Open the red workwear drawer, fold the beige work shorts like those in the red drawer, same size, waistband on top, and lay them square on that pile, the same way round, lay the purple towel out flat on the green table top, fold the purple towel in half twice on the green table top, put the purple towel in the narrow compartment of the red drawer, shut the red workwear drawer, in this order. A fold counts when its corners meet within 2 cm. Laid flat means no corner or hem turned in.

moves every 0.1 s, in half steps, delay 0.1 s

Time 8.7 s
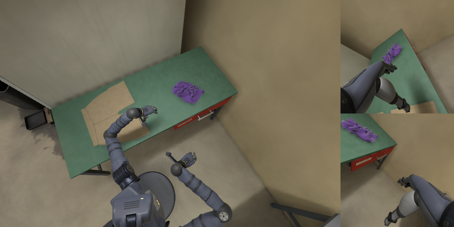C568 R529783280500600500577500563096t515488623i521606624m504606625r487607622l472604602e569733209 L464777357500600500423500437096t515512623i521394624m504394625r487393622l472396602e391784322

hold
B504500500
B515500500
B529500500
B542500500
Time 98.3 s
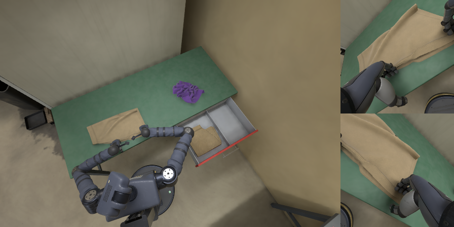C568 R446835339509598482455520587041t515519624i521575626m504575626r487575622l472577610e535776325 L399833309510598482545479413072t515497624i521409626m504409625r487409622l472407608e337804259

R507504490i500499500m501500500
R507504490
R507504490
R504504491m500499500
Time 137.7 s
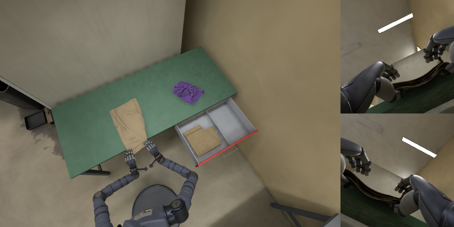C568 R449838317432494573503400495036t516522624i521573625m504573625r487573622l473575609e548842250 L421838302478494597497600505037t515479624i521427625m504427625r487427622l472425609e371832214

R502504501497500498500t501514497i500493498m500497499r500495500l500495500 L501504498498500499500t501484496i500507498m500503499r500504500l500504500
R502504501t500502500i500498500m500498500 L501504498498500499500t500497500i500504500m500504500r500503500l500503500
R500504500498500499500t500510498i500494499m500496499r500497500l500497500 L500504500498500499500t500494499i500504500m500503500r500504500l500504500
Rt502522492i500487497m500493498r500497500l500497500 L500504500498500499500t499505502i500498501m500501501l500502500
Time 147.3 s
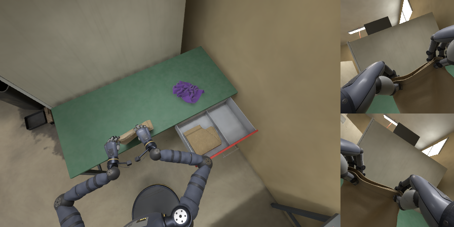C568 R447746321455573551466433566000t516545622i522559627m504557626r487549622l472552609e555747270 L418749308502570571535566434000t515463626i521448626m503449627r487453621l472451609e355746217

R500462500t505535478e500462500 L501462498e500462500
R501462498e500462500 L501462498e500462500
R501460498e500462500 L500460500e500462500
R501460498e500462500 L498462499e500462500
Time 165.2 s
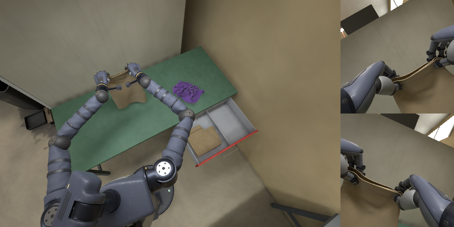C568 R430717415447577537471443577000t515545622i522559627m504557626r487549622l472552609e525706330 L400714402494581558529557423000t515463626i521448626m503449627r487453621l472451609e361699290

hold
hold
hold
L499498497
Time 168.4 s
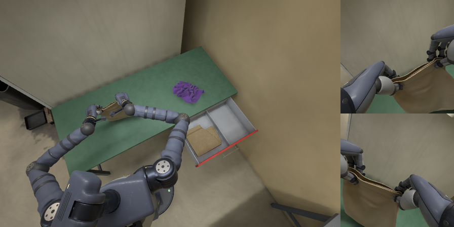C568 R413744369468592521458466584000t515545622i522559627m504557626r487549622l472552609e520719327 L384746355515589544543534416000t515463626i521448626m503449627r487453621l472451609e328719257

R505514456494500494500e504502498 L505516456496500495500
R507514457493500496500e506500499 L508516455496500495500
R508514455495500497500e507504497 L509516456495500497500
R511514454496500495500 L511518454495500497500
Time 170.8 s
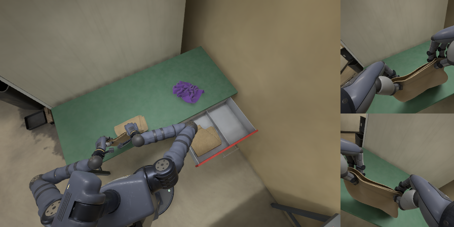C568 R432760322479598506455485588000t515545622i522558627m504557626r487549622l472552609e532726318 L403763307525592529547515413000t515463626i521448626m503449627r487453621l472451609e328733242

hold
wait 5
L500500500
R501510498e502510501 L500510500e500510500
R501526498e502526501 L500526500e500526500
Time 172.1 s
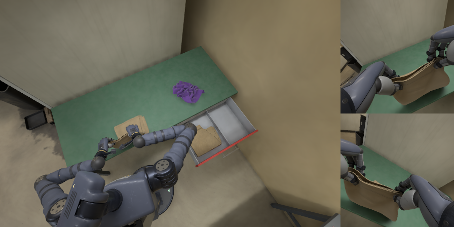C568 R432771322479598506455485588000t515545622i522558627m504557626r487549622l472552609e532736317 L403774307525592529547515413000t515463626i521448626m503449627r487453621l472451609e328742241

R500536500e501538503 L498536499e499538502
R501536498e502540501 L500536500e499540502
R501528498e500536504 L500528500e500536504
Re500520504 L500514500e500522504
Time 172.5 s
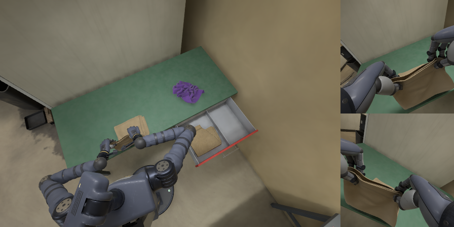C568 R432778321479598506455485588000t515545622i522558627m504557626r487549622l472552609e532744318 L403781307525592529547515413000t515463626i521448626m503449627r487453621l472451609e328751242

R500502500 L500502500
hold
hold
hold
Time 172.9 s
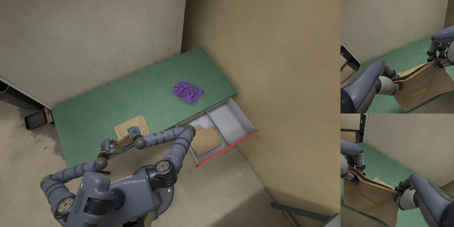C568 R432778321479598506455485588000t515545622i522558627m504557626r487549622l472552609e532745318 L403781307525592529547515413000t515463626i521448626m503449627r487453621l472451609e328751242

hold
hold
R498500503497500501500 L499500502498500499500
R496500507494500498500 L497500505495500497500
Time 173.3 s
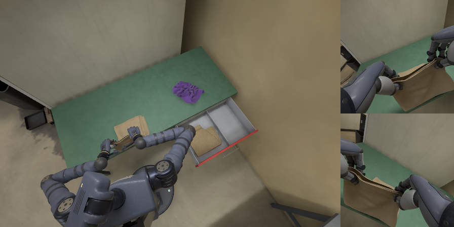C568 R432778322479598505455486588000t515545622i522558627m504557626r487549622l472552609e532745318 L403781307525592529547514413000t515463626i521448626m503449627r487453621l472451609e328751242

R493500515493500496500 L491502513492500497500
R488502523490498493500 L489504521489500495500
R484504532484500492500 L485506531484500492500
R481506540482500491500 L481506537482500491500
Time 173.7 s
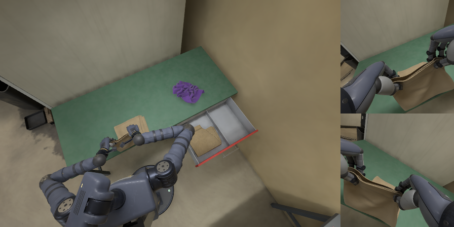C568 R430779326483599497454495589000t515545622i522558627m504557626r487549622l472552609e529743321 L401782311529593521547505412000t515463626i521448626m503449627r487453621l472451609e327749243

R477506542480500490500 L478506541480500490500
R477508542480500490500 L478508541480500490500e492476516
R477510542480500490500 L478510541480500490500
R478510545482500491500 L478512541482500491500
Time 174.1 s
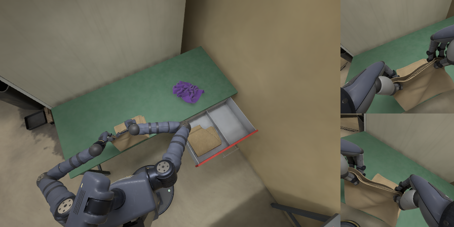C568 R425781335491598483454511588000t515545622i522558627m504557626r487549622l472552609e522741325 L397784319536593507547489412000t515463626i521448626m503450627r487453621l472451609e325745247

R476512544482500491500t506535478 L478514541482500491500
R477516542482500491500e463490517 L478516541482500491500
R477520542481498492500 L478518541482498491500
R478520541483498494500 L479518536482498491500
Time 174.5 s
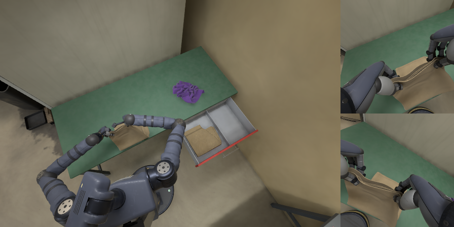C568 R420785344498595469455527585000t515545622i522558627m504557626r487549622l472552609e513740328 L393788328542591495546474415000t515463626i521448626m503450627r487453621l472451609e327743251

R483518534484498495500 L483516530484498492500
R488516526489498495500 L488512523486498496500
R492512516492498497500 L494508513492498497500
R496506509497500498500 L496506507496498500500
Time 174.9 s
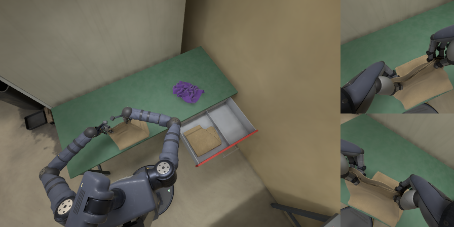C568 R418788349502592460455536581000t515545622i522558627m504557626r487549622l472552609e507740329 L390790333546588486545463419000t515463626i521448626m503450627r487453621l472451609e329743255

R498502503498500499500
L500500500
hold
hold
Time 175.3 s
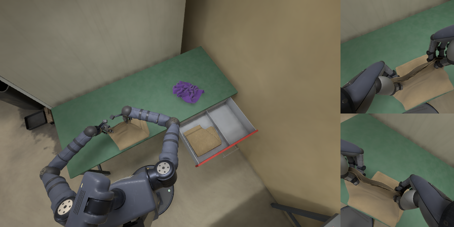C568 R417789350502591459455537581000t515545622i522558627m504557626r487549622l472552609e506740329 L390791333546588486546463419000t515463626i521448626m503450627r487453621l472451609e329743255

hold
hold
hold
hold
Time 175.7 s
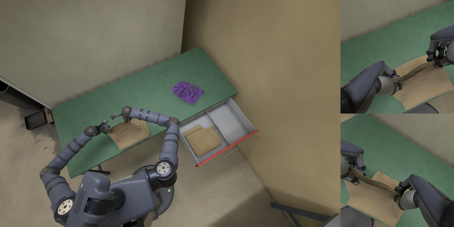C568 R417789350502591459455537581000t515545622i522558627m504557626r487549622l472552609e506740329 L390791333546588486546463419000t515463626i521448626m503450627r487453621l472451609e329743255

R501502498 L500502500
R500510500e502510501 L500512500e497506501
R500526500e499524502 L500526500e497522501
R500540500e500538500 L498540499e498538499
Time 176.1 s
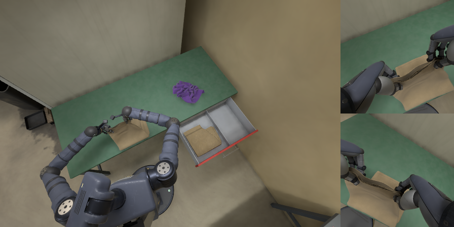C568 R417791350502591459455537581000t515545622i522558627m504557626r487549622l472552609e506742329 L390794333546588486546463419000t515463626i521448626m503450627r487453621l472451609e329745255

R500552500e499546497 L500552500e501546498
R500550500e499546497 L500552500e501546498
R500544500e500542500 L501544498e500542500
R500540500e500542500 L500540500e500542500
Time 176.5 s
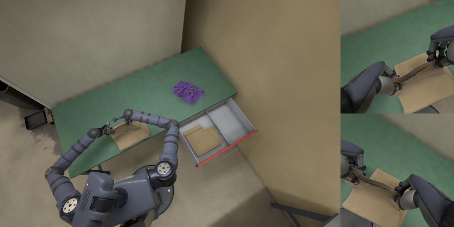C568 R417802350502591459455537581000t515545622i522558627m504557626r487549622l472552609e506752329 L390805333546588486546463419000t515463626i521448626m503450627r487453621l472451609e329755255

R500538500e500540500 L500538500e500540500
R500538500e500538500 L500538500e500540500
R500538500e500538500 L500538500e500538500
R501536498e500538500 L500536500e500538500
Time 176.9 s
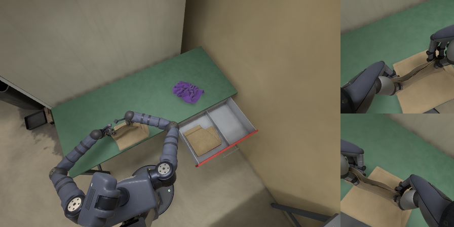C568 R417811350502591459455537581000t515545622i522558627m504557626r487549622l472552609e506761329 L390813333546588486546463419000t515463626i521448626m503450627r487453621l472451609e329763255

R501530498e501534503 L501530498e497534501
R500518500e501526503 L501516498e496526502
R500504500
hold
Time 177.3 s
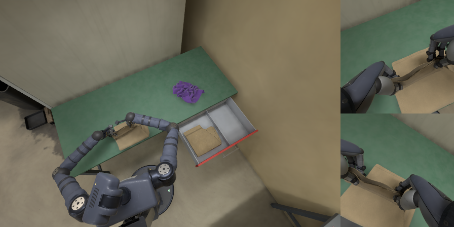C568 R417815350502591459455537581000t515545622i522558627m504557626r487549622l472552609e506766330 L390817333546588486546463419000t515463626i521448626m503450627r487453621l472451609e329769255

hold
hold
R500502500 L500502500
R498502503 L498502503498500499500
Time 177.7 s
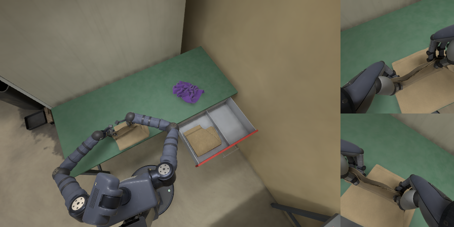C568 R417815350502591459455537581000t515545622i522558627m504557626r487549622l472552609e506766330 L390817333546588486546463419000t515463626i521448626m503450627r487453621l472451609e329768255

R497504508 L496504507
R494506513498500499500 L494506513498500499500
R491510518 L491508518
R485514526496500500500 L486512525496498500500
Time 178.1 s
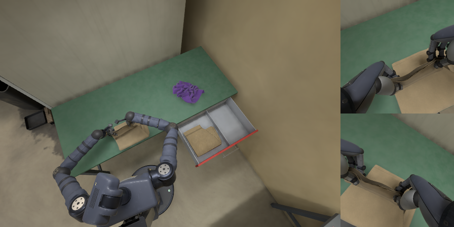C568 R416816352502591458455538581000t515545622i522558627m504557626r487549622l472552609e504766330 L389818335547587485545462419000t515463626i521448626m503450627r487453621l472451609e330769256

R484516532 L483516530
R483518534496498500500 L484518532497498498500
R483520534 L482518531497498498500
R483522534497498501500 L482518531496498500500
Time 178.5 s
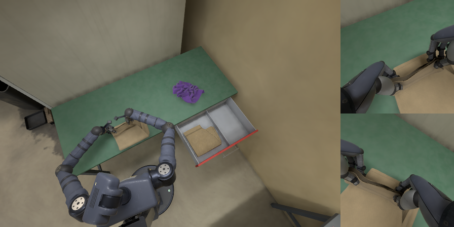C568 R412820359503589455454541579000t515545622i522558627m504557626r487549622l472552609e497766330 L385822342548586483546459421000t515463626i521448626m503450627r487453621l472451609e333769260

R484522532497500501500 L485520531
R485524531497500501500 L485522531497498501500
R485524531497498501500 L483522530496498502500
R485526531 L484520528
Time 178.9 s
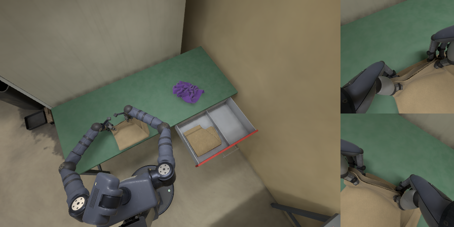C568 R409825366504588453453543577000t515545622i522558627m504557626r487549622l472552609e489767330 L382826349548586481547457423000t515463626i521448626m503450627r487453621l472451609e337770265

R486526529499500502500 L485522526498498503500
R486522525499500502500 L490520522
R490516520499498502500 L491516518499498502500
R494510513 L494510513
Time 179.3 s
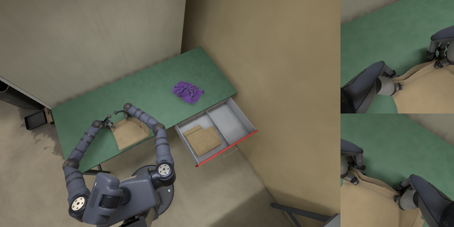C568 R406830371503587452452544576000t515545622i522558627m504557626r487549622l472552609e481767328 L379831354547586480548456424000t515463626i521448626m503450627r487453621l472451609e341770268

R497506508 L496504507
L499502502
R499500502
hold
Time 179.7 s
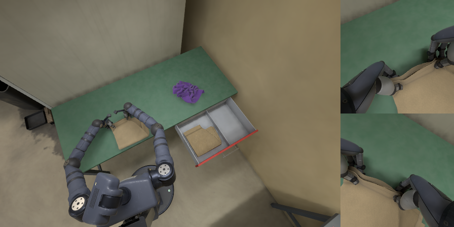C568 R406831372503588452452544576000t515545622i522558627m504557626r487549622l472552609e479767328 L378831355547586480549456424000t515463626i521448626m503450627r487453621l472451609e342770269

hold
L500500500
hold
R500500500
L502500501
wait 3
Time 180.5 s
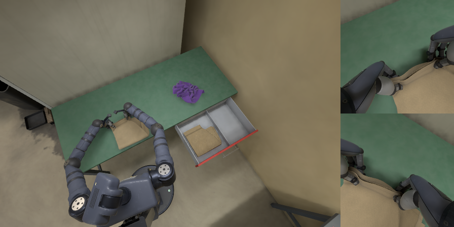C568 R406831372503588452452544576000t515545622i522558627m504557626r487549622l472552609e479767328 L379831355547586480549456424000t515463626i521448626m503450627r487453621l472451609e342770269

R500500500
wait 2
Rt505530482i497476489m500488494r500501500l500501500 Lt506456476i497522489m502513493r500498500l500498500
Rt502513494i498487495m500495497r500506500l499506500 Lt503475489i499509495m501502496r500493501l499494500
Rt500494501i498500498m500502499r500508500l500510500 Lt501498497i499492500m501491499r500487500l500490500
Rt500488503i498504499m500505500r500508500l500507500 Lt500505499i499491499m501490499r500491500l500489500
Rt501487503m500504500r500508500l500506500 Lt500508499i499493499m501491499r500492500
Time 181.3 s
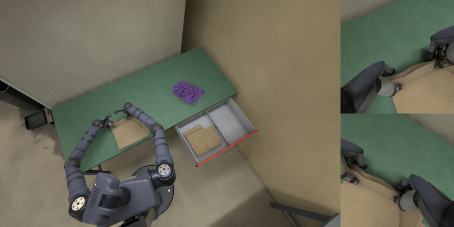C568 R406831373503588452452544576006t515539623i521560625m504560625r487557622l472560609e479767328 L379831355547586480549456424007t515463624i521441626m504442625r487442621l472441609e342770269

Rt501489502i500503500r500505500l501504500 Lt499508500i499496499m500496500l501494500
Rt500497500i500501500 L500500500t500503500i500499500m500499500
Rl500501500 Lt500500501
R500500500t500502500i500499500 Lt501493499i500502500r500504500l500504500
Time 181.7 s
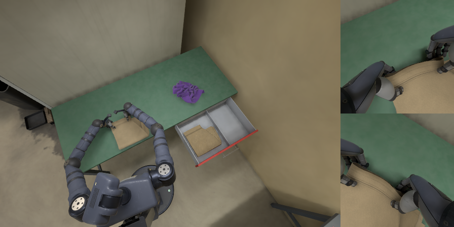C568 R406831373503588452452544576017t515530625i521563626m504562626r487562622l473564609e479767328 L379832355547586480549456424017t515469624i521437625m504438625r487438622l473436609e342770269

Rt500502500 Lt501485496i500506498m500503499
Lt501482494i500509497m500505498l500504500
Lt501491497i500505498m500503499r501502500
Lt500498500i500502500l500501500
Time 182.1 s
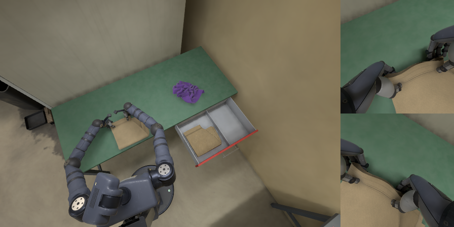C568 R406831373503588452452544576015t515532625i521562626m504562626r487562622l472564609e479767328 L379832355547586480549456424003t516459622i521441624m504441624r488442622l473441609e342770269

Lt500501500i500501500m500499500r500501500
R500500500 Lt500502501i500500501m500499501r500501500l500501500
R499502502502500501500 L499502502502500501500t500502501
R498506503503500502500t500499500i500501500m500501500r500501500l500501500 L497506505503500502500t500502501
R496510507505500503500t500500499i500499500m500499500r501500500l500500499 L496510507505502503500t499503501r500498500l500498500
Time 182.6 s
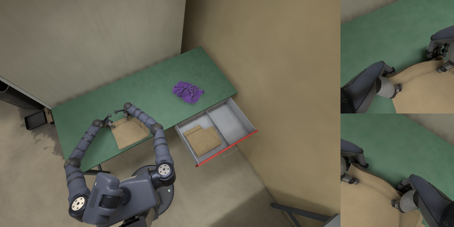C568 R405831373503588453452543577015t515532625i521562626m504562626r487562622l472564609e479767328 L378832355546587481549457424007t516462623i521440625m504440625r488443622l472442609e342770269

R494510513508502505500t500497500i500502500m500502500r500503500l500503500 L494510513508502505500t499507501i500497500m500496500r500493500l500493500
R491506518510502507500t499500500i500500499m501500500r500501500l500501500 L490508520510500507500t499505500i500498500m500499500r500495500l500495500
R490504522512500508500t500497500i500504500m500504500r500503500l500504500 L488506523512500508500t500508500i500494500m500495500r500493500l500493500e502494504
R489502521512500508500t500500499i500501500m500501500r500499500l501500500 L488504523512500508500t500502500i500499500m500499500r500498500l500498500
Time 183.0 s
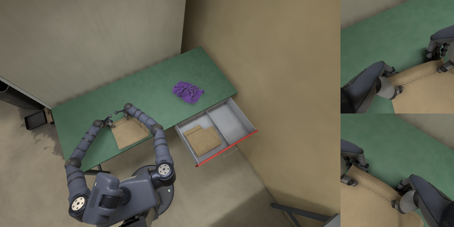C568 R404833376499591458451536579017t515530625i521563625m504563626r488564622l472566609e478768327 L376834359543589486550464421016t515469624i521437625m504438625r488438622l472436609e343771270

R490502522512502508500t500497500i500503500m500503500r500502500l500502500 L486500525512500508500t500503500i500497500m500497500r500496500l500496500
R488502523510502507500t500499500i500501500m500501500r500501500l500501500 L486500525510500507500t500501500i500499500m500499500r500499500l500499500
R486502525511502505500t500498500i500502500m500502500r500502500 L488500526511502505500m500498500r500498500l500498500
R486500525511500505500t500499500m500501500l500501500 L488500526511502505500
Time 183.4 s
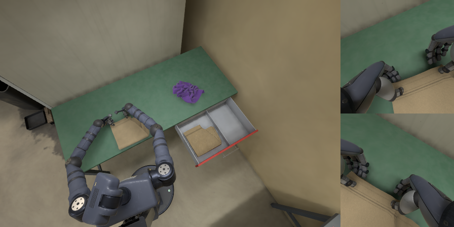C568 R401834382494594465450527582022t515528624i521566625m504566626r488566622l473568609e476768327 L374834364538592493551473418023t515472624i521434625m504435625r488434622l472432609e344770271

R488500523510500507500t500499500r500501500 L488500523510500507500t500501500i500499500
R489498524510502507500t500499500r500501500 L488500523510500507500r500499500l500499500
R491496521513502506500 L489496521512502508500
R492490516515502507500 L490490520515502507500
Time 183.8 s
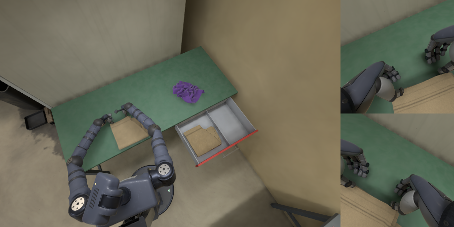C568 R398834387490596473450518584024t515527624i521567625m504567626r488567622l473569609e474767326 L371835370534594500551481416024t515473624i521433626m504434625r488433622l472431609e346770272

R494484513513502509500 L492482516515502507500
R495478508512502508500e526498507 L494478513512502508500
R497476505510502507500e527494510 L496476509510502507500
R498478503508502505500 L497480505508502505500
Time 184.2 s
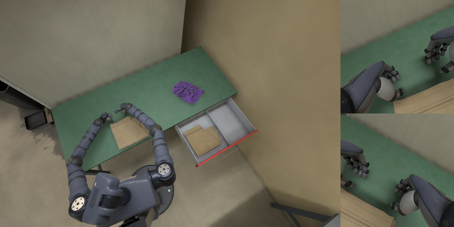C568 R396830390484597482450508586025t515527624i521567625m504567626r488567622l473569609e479767328 L369831373529595508550492414024t515473624i521433626m504434625r488433622l472431609e344770271

R501486503505502503500 L496486502
R500490500 L499490502503500502500
R500494500502500501500
hold
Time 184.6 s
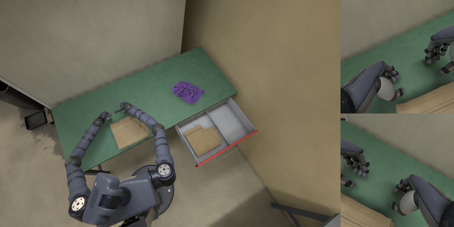C568 R396827390482597486451504587025t515527624i521567625m504567626r488567622l473569609e481767328 L368828374527596512550497413024t515473624i521433626m504434625r488433622l472431609e343769271

hold
L501498498
R505496496500502500500 L503496495
R510492492502502501500 L507490493501502503500
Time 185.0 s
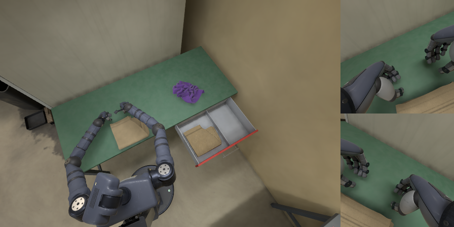C568 R397827390482597486451503587025t515527624i521567625m504567626r488567622l473569609e482767328 L368828374527596511550497413024t515473624i521433626m504434625r488433622l472431609e343769270

R521484490504502500500 L516482486503504507500
R533478483506502502500 L523476479503504509500
R545480472509504501500 L532478466502504511500e481494485
R556486462509504501500 L541484455502504511500e481496485
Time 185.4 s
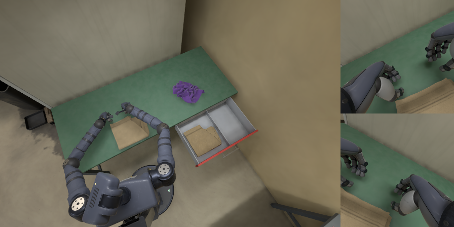C568 R403823387481598492453498588025t515527624i521567625m504567626r488567622l473569609e494769329 L373824369521597513548501412024t515473624i521433626m504434625r488433622l472431609e340769268

R560492455507502500500 L543492449502504511500
R561498454506500499500 L542498446500502507500
R558502454505500496500 L539502447498500506500
R557504453505500496500 L539504447500500507500
